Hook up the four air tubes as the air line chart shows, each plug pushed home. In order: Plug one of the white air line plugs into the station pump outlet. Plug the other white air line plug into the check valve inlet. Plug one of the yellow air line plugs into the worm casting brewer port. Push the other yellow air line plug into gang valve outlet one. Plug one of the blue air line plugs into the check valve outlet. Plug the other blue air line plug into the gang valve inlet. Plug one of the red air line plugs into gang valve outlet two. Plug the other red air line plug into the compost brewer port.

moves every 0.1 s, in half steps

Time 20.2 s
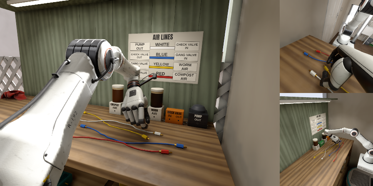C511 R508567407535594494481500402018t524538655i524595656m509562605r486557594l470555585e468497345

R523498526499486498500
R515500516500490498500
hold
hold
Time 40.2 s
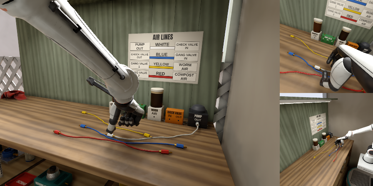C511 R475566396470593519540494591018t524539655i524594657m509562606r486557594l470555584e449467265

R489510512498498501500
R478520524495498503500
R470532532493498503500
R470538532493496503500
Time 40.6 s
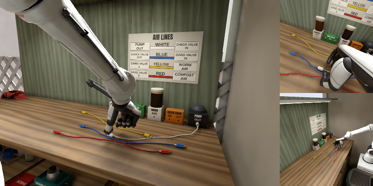C511 R470570400468594515539498592018t524539655i524594657m509562606r486557594l470555584e452466271

R479536520495496503500
R492528508497498503500
R501516506
R506508512500500502500
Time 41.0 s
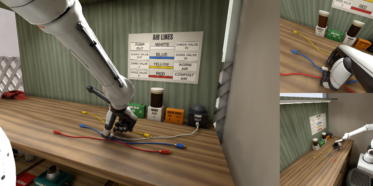C511 R468576403466593511537502593018t524539655i524594657m509562606r486557594l470555584e455465279

R506504518498500501500
R508500520498500501500
R508498518498498501500
R507498512
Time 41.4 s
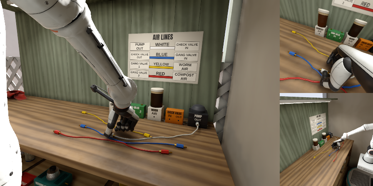C511 R469577407464593509536505593018t524539655i524594657m509562606r486557594l470555584e457466285

R504500501498500500500
R498498491
R496498493500500500500
hold
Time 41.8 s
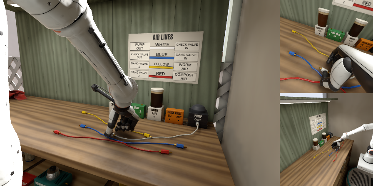C511 R469577407465593508536506593018t524539655i524594657m509562606r486557594l470555584e457466285

hold
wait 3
R502498499
hold
R502500499
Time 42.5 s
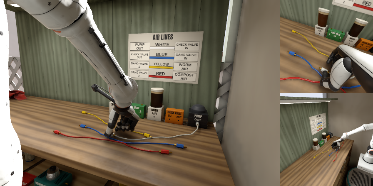C511 R469577407465593508536506593018t524539655i524594657m509562606r486557594l470555584e457466285

hold
hold
hold
R499498496
R499500494
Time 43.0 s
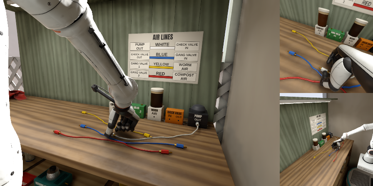C511 R469577407465593508536506593018t524539655i524594657m509562606r486557594l470555584e457466285

R497502493500502500500
R498504491500504500500
R498504491500504500500
R498504491500504500500
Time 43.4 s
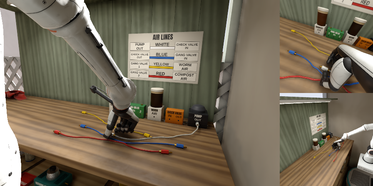C511 R469578405465593509538506592018t524539655i524594657m509562606r486557594l470555584e456466283

R498506491
R497508493500502500500
R499508496500504500500
R500498498500500500500
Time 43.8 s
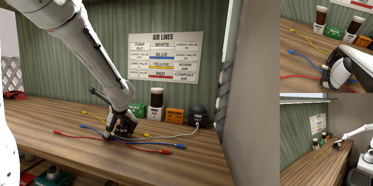C511 R468579404465593509540506591017t525540654i524594656m509562606r486557594l470555584e456465282

Rt499499501
Rt499498501
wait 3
Rt499504500i500496500
Rt500505500i501495500
